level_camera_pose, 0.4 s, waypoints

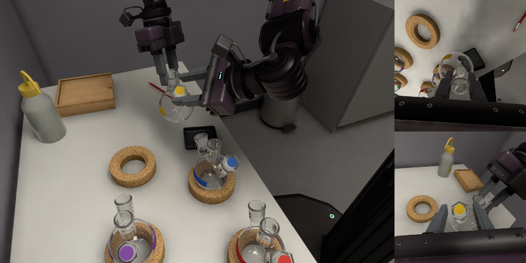R -28 331 456, -80 44 41, 21 -43 88, 46. L -63 366 548, 18 92 -34, 54 20 82, 29. Camera 542, 1 70 71, 100 -1 0
R493583364420544541521457588046 L484591387518592466554520582029

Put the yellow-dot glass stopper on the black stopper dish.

R492583364421545541521457588046 L485591387518592465554520581000
